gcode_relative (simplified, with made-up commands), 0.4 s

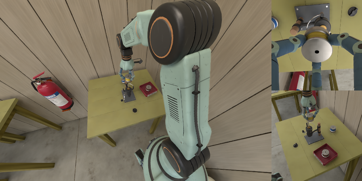R 484 -45 249, 0 0 -100, -65 76 0, 43, tips 0 -29 146, 25 15 146, -26 15 146. Base. Camera 36 170 704, 53 -33 -78, -53 -85 0

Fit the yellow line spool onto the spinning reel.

G91 G1 X-9.6 Y12.2 Z-14.8 A-0.3 B-0.3 C0.9 S27.7
